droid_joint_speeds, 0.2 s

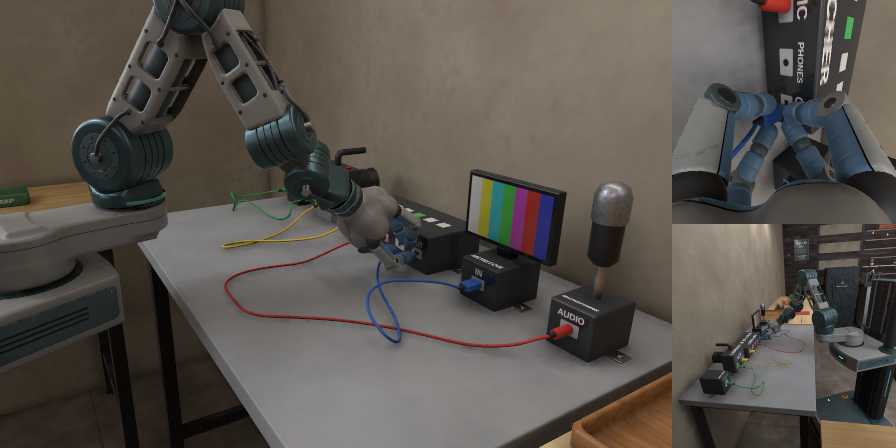R joints 12 59 27 131 -39 -12 0, 556 -351 58, 74 -24 -63, 16 -85 51, 15, tips 0 -24 157, 11 0 154, 0 9 154, -23 0 156. Torso joints 532. Base. Camera -237 -788 391, 76 57 -31, 60 -80 0

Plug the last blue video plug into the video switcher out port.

[0.03, -0.03, 0.05, -0.07, -0.02, 0.04, 0.03, 1.00, 0.000, 0.005, -0.003, 0.000, 0.000, 0.000, 0.000, 0.000, 0.000, 0.000, 0.000, 0.000, 0.000, 0.000, 0.000, 0.00]
